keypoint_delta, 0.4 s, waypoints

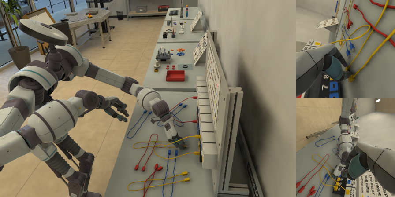R -164 689 1009, 65 76 -5, 14 -6 99, 9, tips 21 37 154, 23 79 155, 9 54 92. L 141 957 1074, 64 77 -9, 7 6 100, 9, tips 22 -38 153, 24 -79 155, 9 -54 93. Base. Camera 1830, -3 50 86, 100 6 0

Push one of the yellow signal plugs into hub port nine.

R500500500501500504499500496t500500500i500500500m500500500 L500502500500501504500500495t500501500i500500500m500500500
